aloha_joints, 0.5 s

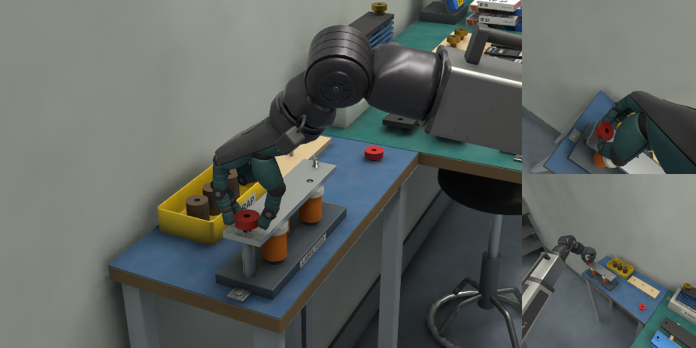R joints -40 104 101 -15 -70 24, 583 412 103, 0 0 -100, 96 29 0, 26, tips 14 27 122, 25 69 123, 6 67 122, -8 29 65, -17 31 56. Torso joints 465. Base. Camera -23 962 575, 65 -61 -45, -70 -71 -4
[-0.701, 1.812, 0.101, -0.260, -1.216, 0.422, 0.27, 0.014, 0.027, 0.122, 0.025, 0.069, 0.123, 0.006, 0.067, 0.122, -0.008, 0.029, 0.065, -0.017, 0.031, 0.056, 0.465, 0.000, 0.000, 0.000]

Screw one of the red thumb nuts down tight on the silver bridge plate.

[-0.706, 1.800, 0.124, -0.263, -1.207, 0.430, 0.45, 0.015, 0.017, 0.121, 0.024, 0.077, 0.123, 0.006, 0.076, 0.122, -0.008, 0.028, 0.068, -0.017, 0.031, 0.062, 0.465, 0.000, 0.000, 0.000]
